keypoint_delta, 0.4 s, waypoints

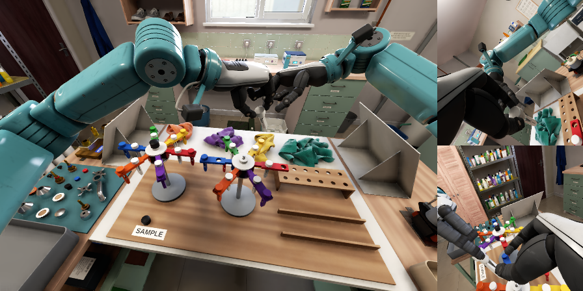R 133 182 365, -58 57 -58, -67 6 74, 9, tips 15 29 124, 15 65 125, 6 43 73. L 91 173 325, 41 86 29, -85 48 -21, 8, tips 15 -30 124, 16 -63 125, 7 -45 66. Base. Head 8 41. Camera 630, 0 65 76, 100 0 0

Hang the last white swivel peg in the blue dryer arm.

R504496504503500497497500503t500500500i500500500m500500500 L500499501506497501492505497t500494499i500505499m500500500 B500501500
